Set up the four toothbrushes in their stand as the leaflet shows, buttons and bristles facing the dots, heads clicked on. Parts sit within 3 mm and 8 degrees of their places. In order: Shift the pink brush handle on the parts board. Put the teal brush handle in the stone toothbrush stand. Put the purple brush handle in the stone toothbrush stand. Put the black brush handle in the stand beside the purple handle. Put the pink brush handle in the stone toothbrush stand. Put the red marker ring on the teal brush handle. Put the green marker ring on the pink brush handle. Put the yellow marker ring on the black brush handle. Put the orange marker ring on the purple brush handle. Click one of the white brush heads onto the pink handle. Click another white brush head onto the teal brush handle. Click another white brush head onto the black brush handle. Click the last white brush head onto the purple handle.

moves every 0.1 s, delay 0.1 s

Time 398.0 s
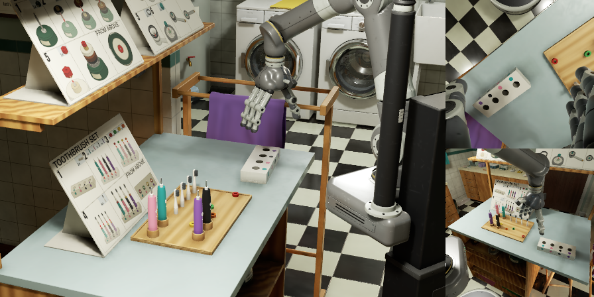C522 R541689777500600500414500448152t500408676i530590678m500590678r470590678e600580709

hold
Ri500503499r500503499
Ri500513494r500513494
Ri500520490r500520490
Ri500528483r500528483
Ri500522485r500522485
Ri500512491r500512491
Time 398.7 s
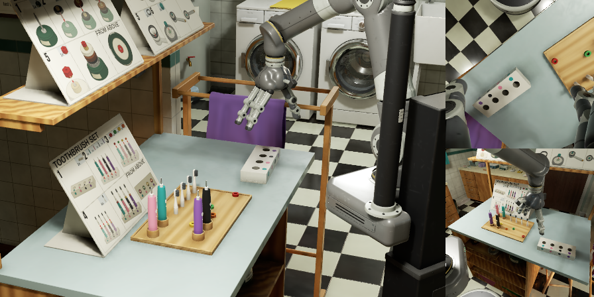C522 R541689777500600500414500448152t500407676i530619662m500590678r470619662e600580709

Ri500506495r500506495
Ri500503497r500503497
Rt500501500m500499500
R496500496t500509500m500491500
R490501489501501500500t500512500m500488500
R481502478501502501500t500511499m500489499
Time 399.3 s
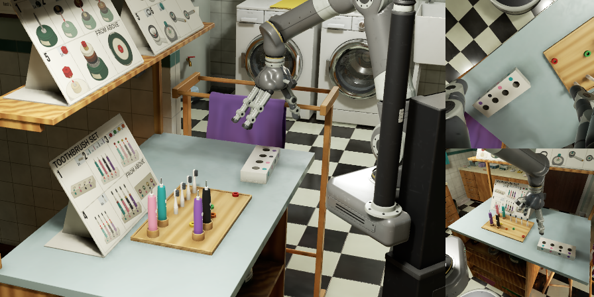C522 R539689776500600500414500449148t500412677i530621660m500584679r470621660e599580708

R472502468502503501500t500509499m500490499
R467502462502503501500t500508500m500489500
R465503461502503501500t500507500m500488500
R464503460502503501500t500507500m500488500
R464504460502503501500t500507500m500488500
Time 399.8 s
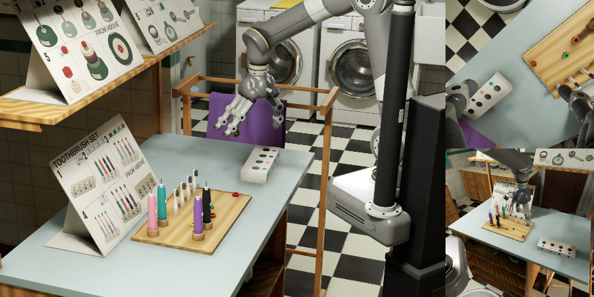C522 R523691757499600504411501454117t500426676i530621660m500566678r470621660e596579703

R464504460502504502500t500507500m500488500
R465503461502504502500t500508500m500488500
R465502460501503502500t500509500m500488498
R464503460502503501500t500510499m500488492
R464504460502503501500t500510500m500488487
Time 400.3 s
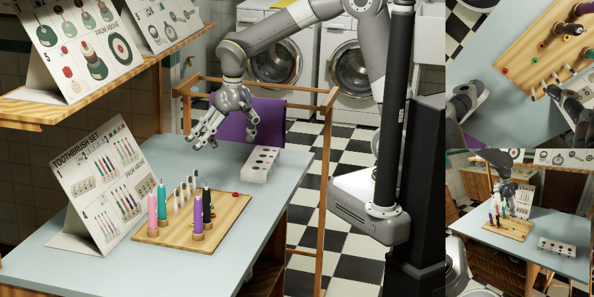C522 R503692735497600508408500461088t500436676i530621660m500547677r470621660e587581701

R464503460502503502500t500510500m500488485
R465502460502503502500t500509500m500490490
R465503460502503501500t500509498m500497495
R464504460502503501500t500511490m500497498
R464504460502503502500t500512486
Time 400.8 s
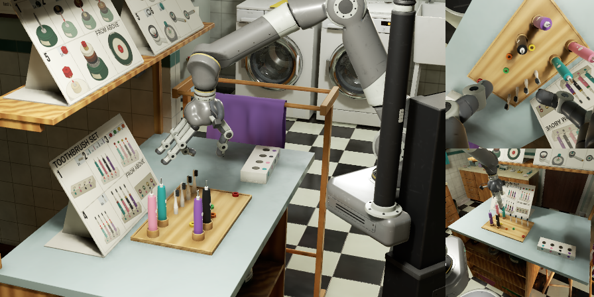C522 R482694713497599512406501467059t500450675i530621660m500532661r470621660e573587698

R466503461502503502500t500512485
R467503462502503501500t500510493m500497499
R472503469502503501500t500504502i500501499m500490497r500501499
R481502479t500498502i500504497m500500501r500504497
R490500489t500499497m500502501
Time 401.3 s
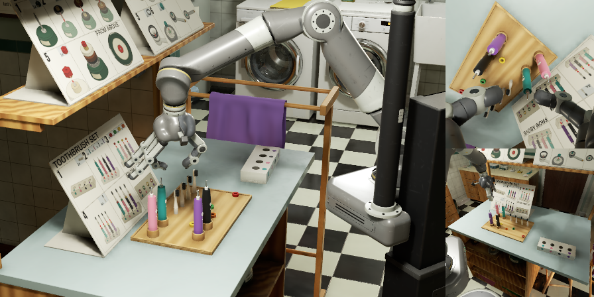C522 R464696694496599517404501473037t500465662i530621661m500526658r470621661e559595692

R497499497500500501500t500501495
R500500500t500503496
Rt500503499
hold
R498502499501500500500
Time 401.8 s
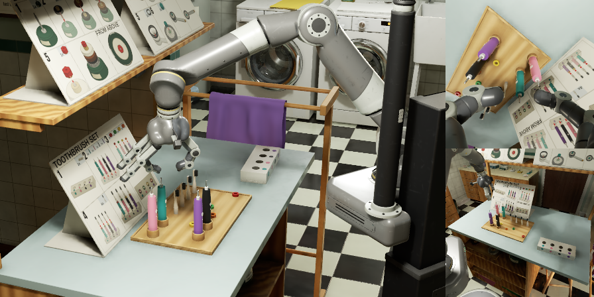C522 R463696692495598517404500473040t500467658i530625657m500530660r470625657e558595692

R496506498502500501500
R491512495504500502500
R487518493506499502500
R484522491508499502500
R484522490508499502500
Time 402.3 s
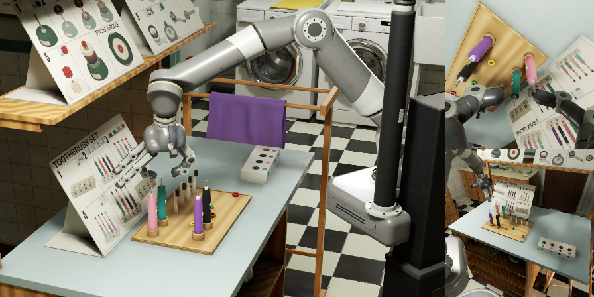C522 R458702690493597524404500473039t500468658i530625657m500530660r470625657e552600687

R488518492507499502500
R492512495505499502500
R496506498
R498502499501500501500
R500500500
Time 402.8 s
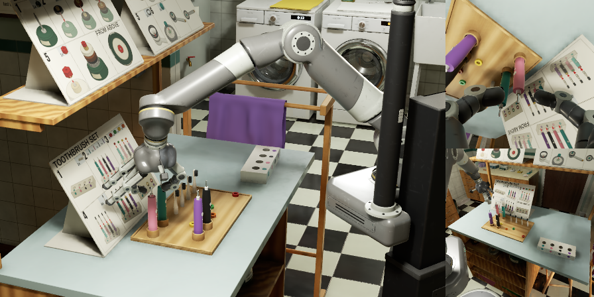C522 R453710687491594533404501472039t500468658i530625657m500530660r470625657e547605683

hold
hold
hold
R499505503
R498512507
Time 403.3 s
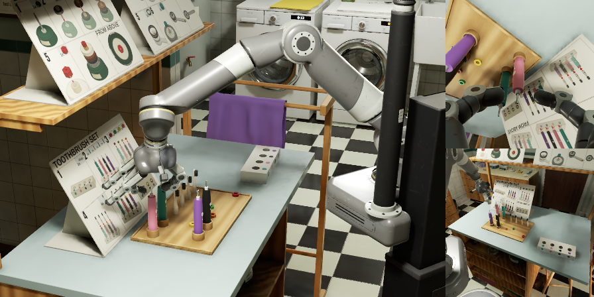C522 R453710687491594533404500472039t500468658i530625657m500530660r470625657e547605683

R497520513
R496525516
R495527518
R495526517
R497520512
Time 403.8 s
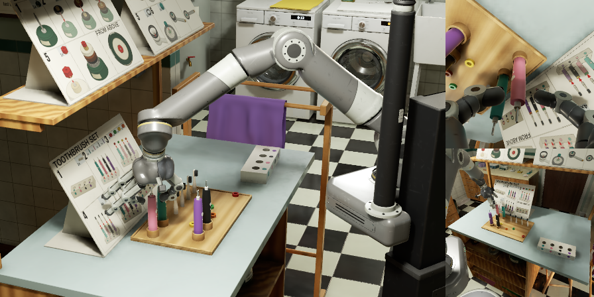C522 R450725696491594533404501472039t500468658i530625657m500530660r470625657e542611686

R499512508
R500505504
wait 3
R500500500
Rt500505500m500495500
hold
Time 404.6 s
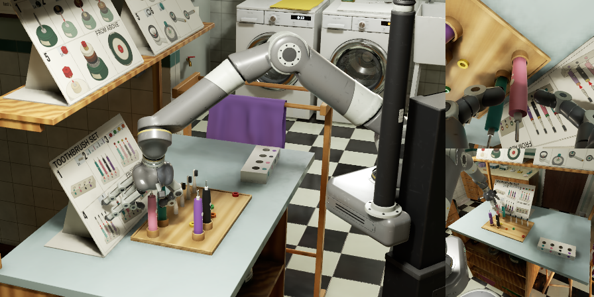C522 R450727698491594533404500472038t500468658i530625657m500530660r470625657e541612687

Rm500495500
Rt500503500m500495500
Rt500503500m500495500
Rt500503500m500495500
Rt500504499m500495500
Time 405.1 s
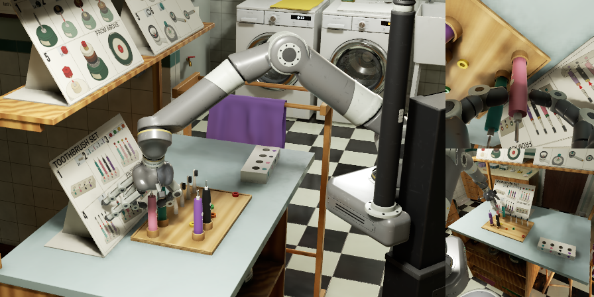C522 R450727698491594533404500472025t500473658i530625657m500521660r470625657e541612687

Rt500504499m500495500
Rt500501499i500499501m500497499r500499501
Rt500504497i500494505m500492495r500494505
Rt500507496i500493506m500487493r500493506
Rt500508496i500492506m500487493r500492506
R500497500t500509496i500492506m500486493r500492506
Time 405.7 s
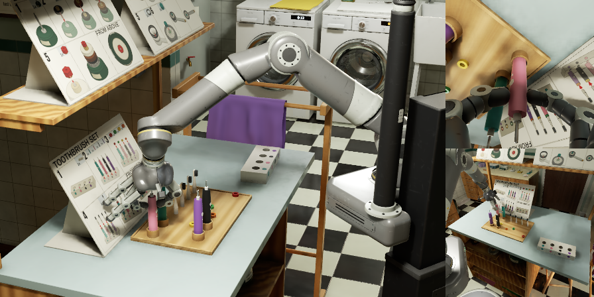C522 R450727698491594533404500472020t500475657i530619662m500518659r470619662e540612687

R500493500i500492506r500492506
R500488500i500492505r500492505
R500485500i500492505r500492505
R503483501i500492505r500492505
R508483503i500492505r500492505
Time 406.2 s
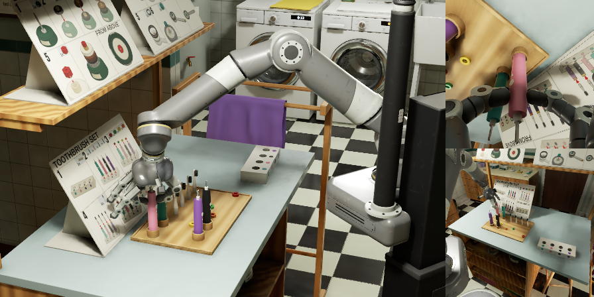C522 R450722698491594533404500472019t500476657i530607670m500518659r470607670e543610687

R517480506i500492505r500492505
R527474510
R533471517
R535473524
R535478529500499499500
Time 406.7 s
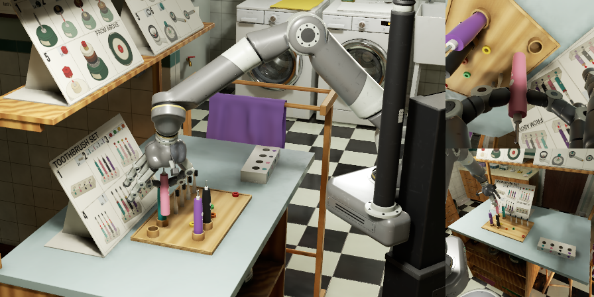C522 R463709704490594533404500472019t500476657i530598675m500518659r470598675e558595691

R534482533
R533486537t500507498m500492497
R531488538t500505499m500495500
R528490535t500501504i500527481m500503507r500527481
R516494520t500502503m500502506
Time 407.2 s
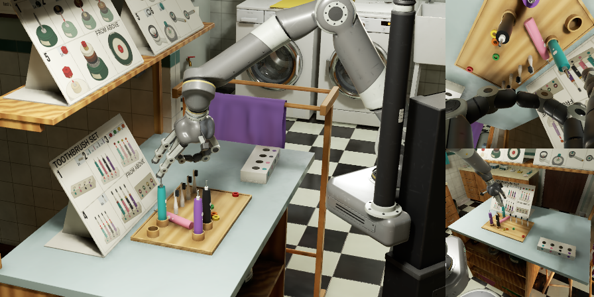C522 R482700725490594533404500471000t500484655i530604672m500505655r470604672e574586695

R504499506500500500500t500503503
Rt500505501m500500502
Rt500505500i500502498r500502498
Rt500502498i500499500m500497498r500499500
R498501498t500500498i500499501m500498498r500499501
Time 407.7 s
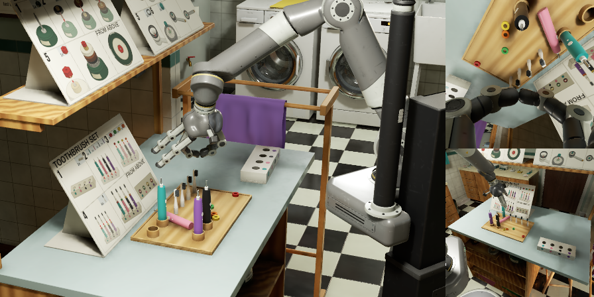C522 R483700726490594533404500471000t500488659i530624657m500508661r470624657e575585696

R493503494t500493499m500507499
R485506489t500485501i500501500m500518501r500501500
R477509483t500482500m500522501
R471511478500501500500t500486500
R468513475
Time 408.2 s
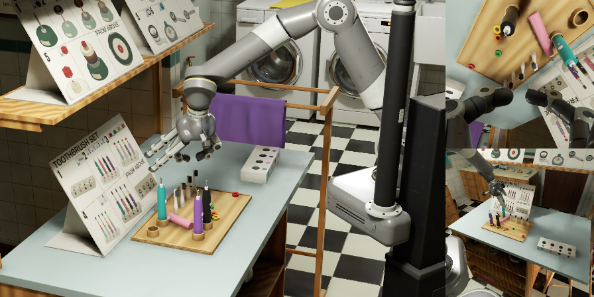C522 R475703720490594533404500471028t500473658i530624657m500525660r470624657e566590695

R467513475i500501499r500501499
R469512477500501501500
R475510481
R483507487
R490503493
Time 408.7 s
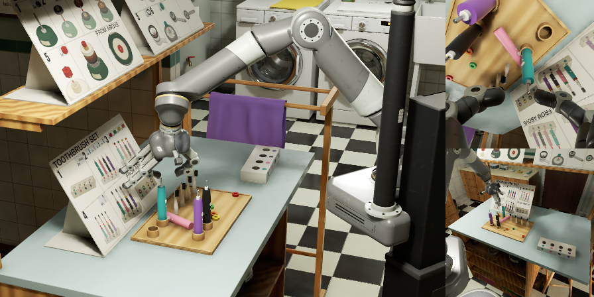C522 R459709708491594533404500473039t500468658i530623658m500530660r470623658e553600691

hold
R500500499
hold
hold
R499509504
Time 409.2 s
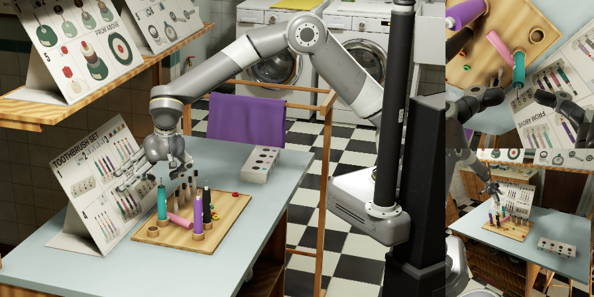C522 R457710707490594533404500473039t500468658i530623658m500530660r470623658e552600691

R498519508
R497530512
R496535514
R497530512
R498520508
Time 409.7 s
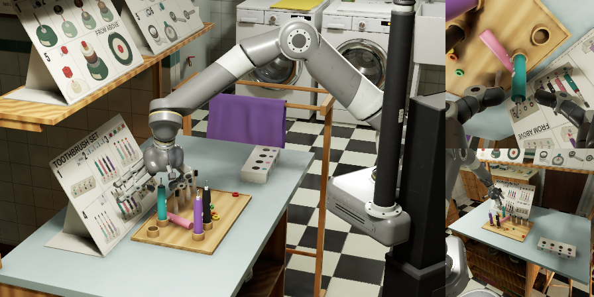C522 R456725713491594533404500473039t500468658i530623658m500530660r470623658e546607694

R499509504
R500502501500500500500
hold
hold
Rt500506500m500496500
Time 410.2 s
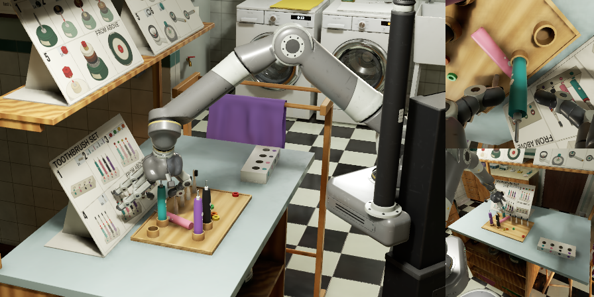C522 R455727714491594533404500473039t500468658i530623658m500530660r470623658e544609694

Rt500507500m500495500
Rm500495500
Rm500495500
Rt500502500m500495500
Rt500502500m500495500
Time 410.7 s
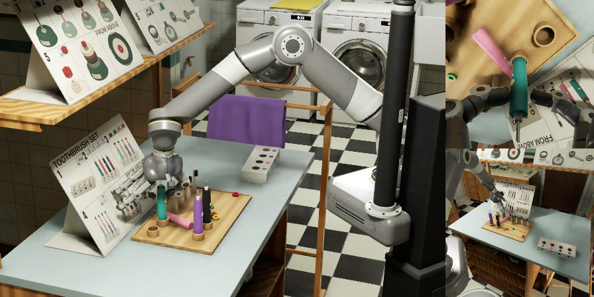C522 R455727714491594533404500473026t500474658i530623658m500523660r470623658e544609694

Rt500503500m500495500
Rt500499500m500495500
Rt500501499i500501499m500497498r500501499
Rt500504497i500498502m500492495r500498502
Rt500508496i500494505m500488493r500494505
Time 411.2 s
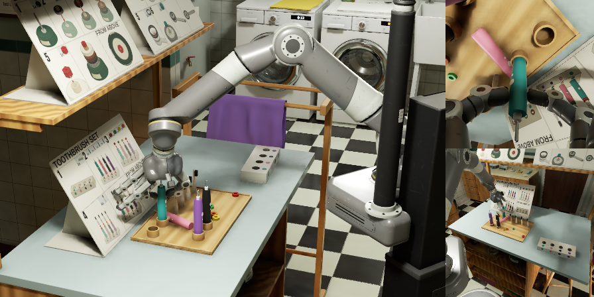C522 R455727714491594533404500473021t500475658i530622659m500519660r470622659e544609694

Rt500508496i500491507r500491507
R500499500t500509496i500491507m500487494r500491507
R500495500i500494504r500494504
R500491500i500497502r500497502
R500486500
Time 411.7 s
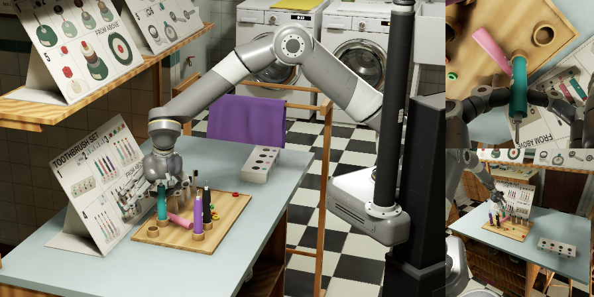C522 R455726714491594533404500473019t500476657i530607671m500519659r470607671e545608694

R501483501
R504482503
R508481507
R514474514
R521467520
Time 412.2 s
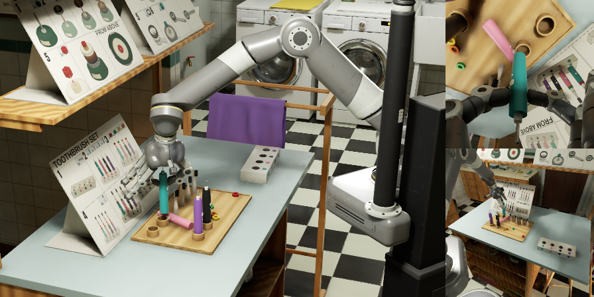C522 R459715717491594533404500473019t500476657i530606672m500519659r470606672e552601695

R526466526500499500500
R528471531
R529481536
R531489539500499499500
R531496541
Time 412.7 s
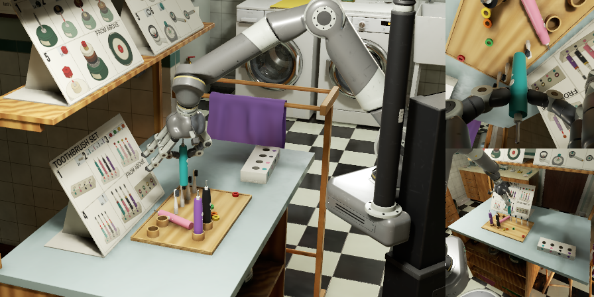C522 R474702735489594533404500471019t500476657i530606672m500519659r470606672e568590700

R531501542
R530506542500499499500
R530508541
R531508541
R531508540500500500500
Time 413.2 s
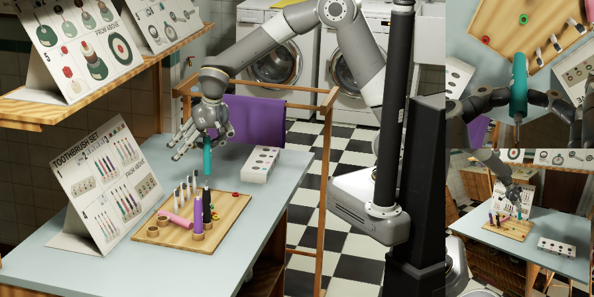C522 R491705758490594533405500469019t500476657i530606672m500519659r470606672e577587707

R532510539500499500500
R533511538
R534510538
R534510537
R534510537500499500500
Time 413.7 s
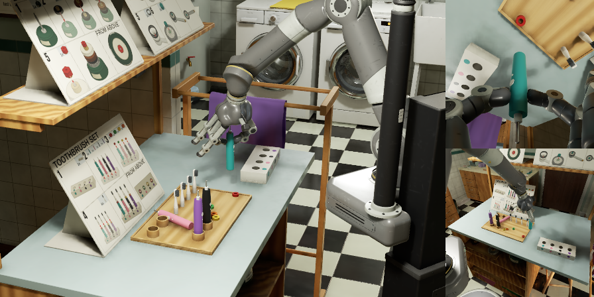C522 R510710779489594532405500468019t500476657i530606672m500519659r470606672e584586714

R534511536
R534511535
R532510532
R524507524
R516504515
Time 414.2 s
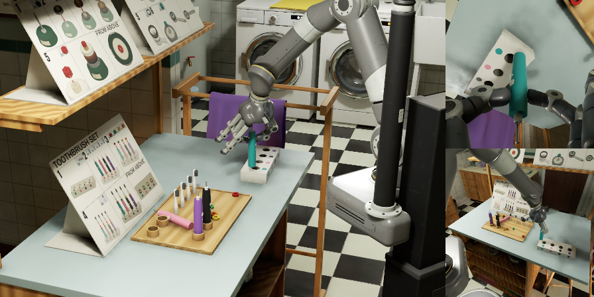C522 R527716797489594532405500467019t500476657i530606672m500519659r470606672e589587722

R507502506
R502500502
hold
hold
R500502502
R499506504501499501500
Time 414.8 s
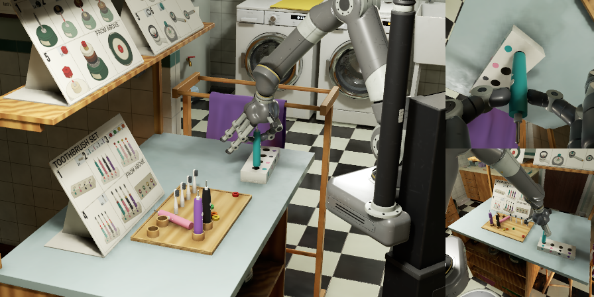C522 R529717799489594532405500467019t500476657i530606672m500519659r470606672e589588723

R499510504
R500513501
R500516500
R500518500
R500515500
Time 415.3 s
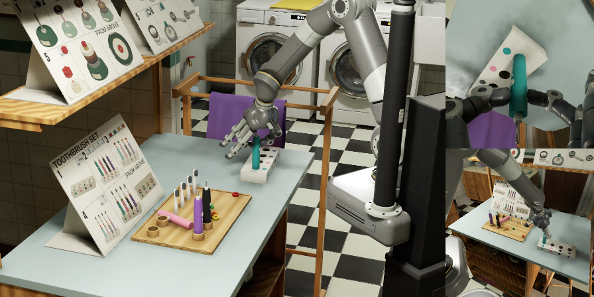C522 R529724800488594533406500467019t500476657i530606672m500519659r470606672e586591727

R500510499
hold
R501501500
hold
hold
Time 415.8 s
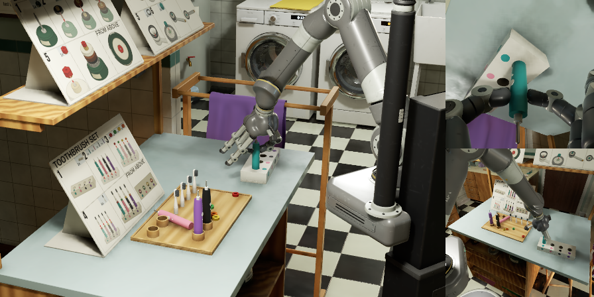C522 R529728800488594533406500467019t500476657i530606672m500519659r470606672e585592728

Rt500506498i500502499m500490496r500502499
Rt500502499i500501500m500496499r500501500
Rt500499500m500501500
Rt500498500m500502500
Rt500497500m500503500
Rt500496500m500504500
Rt500491501i500509494m500510500r500509494
Rt500494500i500507495m500508500r500507495
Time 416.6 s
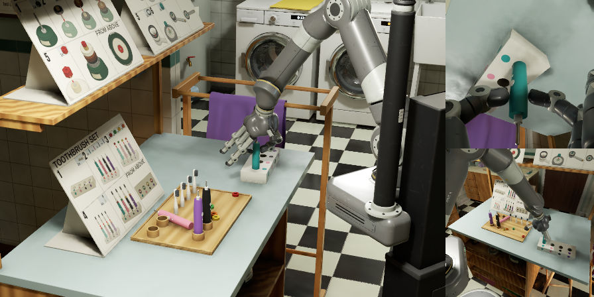C522 R529728800488594533406500467027t500472657i530605672m500523660r470605672e585592728

Ri500513490r500513490
Rt500499500i500508494r500508494
Rt500500501i500508494r500508494
hold
R500499499i500505496r500505496
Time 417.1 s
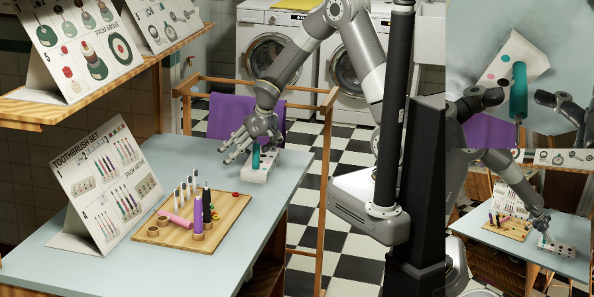C522 R529728800488594533406500467039t500467657i530616664m500530660r470616664e585592728

R501499492i500505495r500505495
R502497483i500505495r500505495
R499493470500501500500i500505496r500505496
R494490460i500506495r500506495
R488488456500502500500
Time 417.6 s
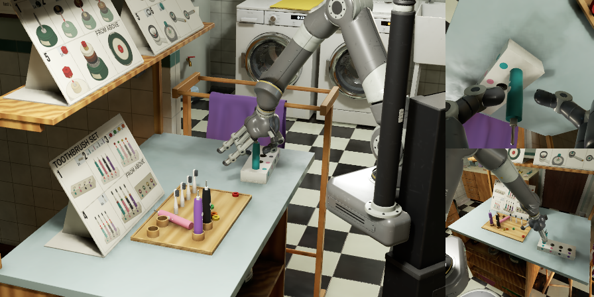C522 R528726790488594533406499467039t500468658i530620662m500530660r470620662e585588719

R484486457i500504496r500504496
R481485458499502499500
R479485458499503499500
R478486458i500504496r500504496
R477487458500502500500
